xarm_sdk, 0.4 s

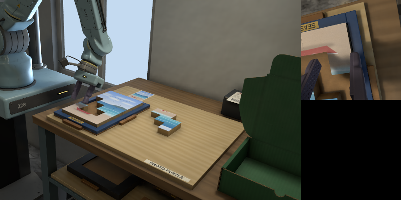R 355 47 69, 0 -55 -83, -100 1 -1, 45. Base. Camera 1070 -578 456, -51 77 -38, 82 57 8
arm.set_servo_cartesian([355.0, 47.0, 68.7, -179.5, -33.5, -90.8])
arm.set_gripper_position(536)
base.move(0.0, 0.0, 0.0)

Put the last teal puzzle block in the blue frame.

arm.set_servo_cartesian([398.8, 73.0, 90.2, -171.5, -12.8, -76.8])
arm.set_gripper_position(642)
base.move(0.0, -0.2, 0.0)
